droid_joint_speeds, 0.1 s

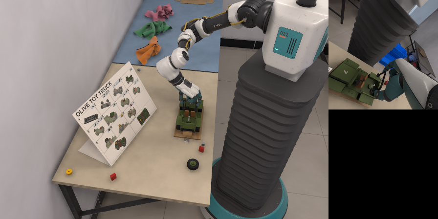R joints -9 57 125 95 -96 -82, 256 -289 962, 0 2 -100, -44 90 1, 39, tips 16 10 125, 15 82 125, 7 45 63, -10 43 56, -22 42 51. Torso joints 448. Base. Camera 1082 251 1877, -55 -46 -70, -64 77 -1

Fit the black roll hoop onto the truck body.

[-0.04, -0.37, -0.16, -0.34, -0.19, -0.17, 0.75, 0.000, 0.000, 0.000, 0.000, 0.000, 0.000, 0.000, 0.000, 0.000, 0.000, 0.000, 0.000, 0.000, 0.000, 0.000, 0.000, 0.000, 0.000, 0.00]
